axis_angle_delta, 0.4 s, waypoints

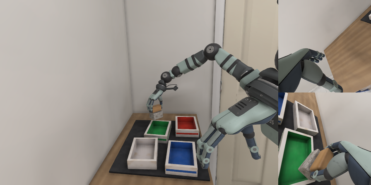R 530 -447 152, -1 0 -100, 84 54 -1, 61, tips 12 4 104, 17 77 105, 3 77 105, -10 72 102. L 433 296 330, 0 0 -100, -100 0 0, 81, tips 13 10 103, 18 -89 104, 3 -89 105, -11 -90 102. Base. Camera 579 604 547, 4 -96 -26, -100 -3 -7

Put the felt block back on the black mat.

right position: 9.8 2.0 -2.0; rotation: 0.01 -0.02 -1.00 24.6; gripper: 4.6; thumb: 0.1 2.3 -0.2; index: 0.0 -1.4 0.0; middle: 0.0 -0.7 0.0; ring: 0.0 0.0 0.0
left position: 0.0 0.0 0.0; rotation: -0.79 -0.61 -0.01 0.1
base: 0.0 0.0 0.0
